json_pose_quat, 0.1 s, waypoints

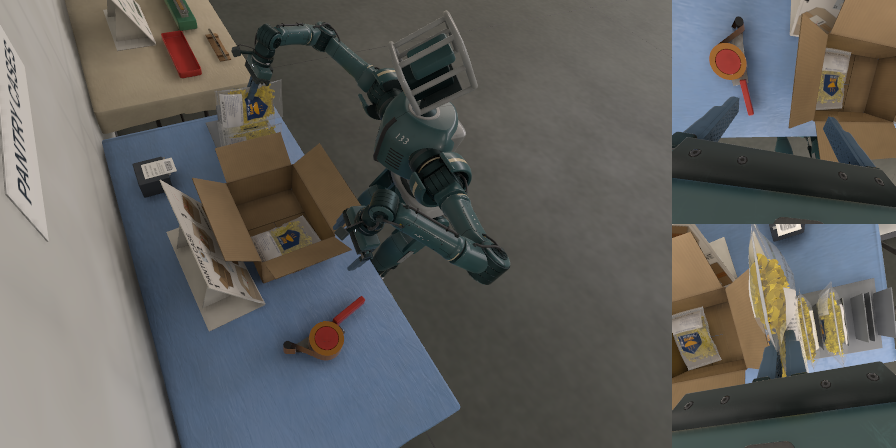R 509 -329 364, 36 5 -93, 12 -99 -1, 6. L 403 338 360, 26 -17 -95, 1 -98 17, 110. Base. Camera 706 829 1240, -28 -52 -81, -94 33 11
{"right": {"position": [0.509, -0.329, 0.364], "rotation": [0.015, -0.981, -0.058, -0.186], "gripper": 0.006}, "left": {"position": [0.403, 0.338, 0.360], "rotation": [0.086, 0.988, 0.014, 0.128], "gripper": 0.110}, "base": [0.000, 0.000, 0.000]}

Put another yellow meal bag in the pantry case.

{"right": {"position": [0.515, -0.216, 0.364], "rotation": [0.013, -0.979, -0.052, -0.195]}, "left": {"position": [0.403, 0.338, 0.359], "rotation": [0.084, 0.989, 0.016, 0.124]}, "base": [0.000, -0.001, 0.001]}
